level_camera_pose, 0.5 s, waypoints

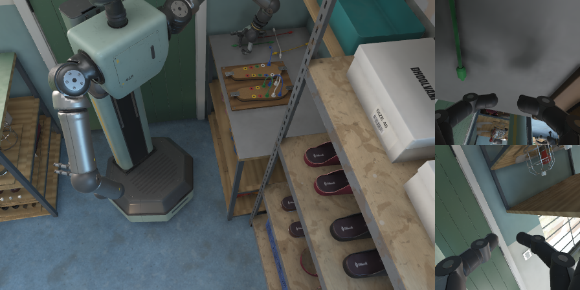R -607 1436 828, -67 7 74, -72 -30 -62, 22, tips 0 -21 145, 23 103 129, 0 19 147, -23 103 129. L 178 1267 1422, -41 91 -6, 31 7 -95, 22, tips 0 21 129, 23 -102 129, 0 -19 131, -23 -103 129. Base. Camera 2089, 4 84 54, 100 -4 0
R348859457433507574428470438022t500500500i500500500m500500500r500500500 L545817605459591494531507405022t500500500i500500500m500500500r500500500 B500500500

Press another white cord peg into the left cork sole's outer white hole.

L545817606459591494531507405022 B599495575
